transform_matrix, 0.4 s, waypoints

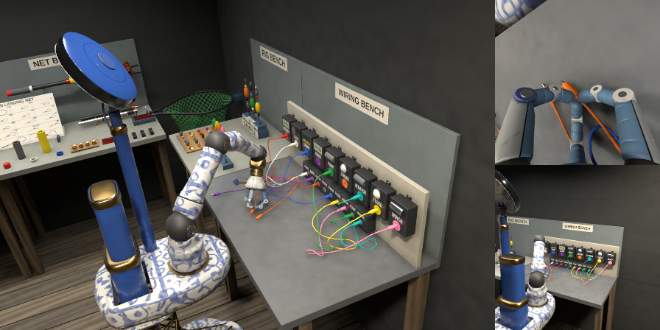R 412 193 829, -35 -39 -85, 57 63 -52, 7, tips 0 -14 130, 9 4 132, -9 4 132. Base. Camera -95 -1289 1930, 28 83 -49, 92 -37 -10
matrix: -0.743 0.572 -0.349 0.412 0.670 0.634 -0.387 0.193 0.000 -0.521 -0.854 0.829; gripper: 0.007; thumb: 0.000 -0.014 0.130; index: 0.009 0.004 0.132; middle: -0.009 0.004 0.132
base: 0.000 0.000 0.000

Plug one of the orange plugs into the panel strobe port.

matrix: -0.899 0.371 -0.233 0.434 0.435 0.819 -0.374 0.184 0.052 -0.437 -0.898 0.886; gripper: 0.000; thumb: 0.000 -0.011 0.129; index: 0.001 0.000 0.127; middle: 0.000 0.000 0.126
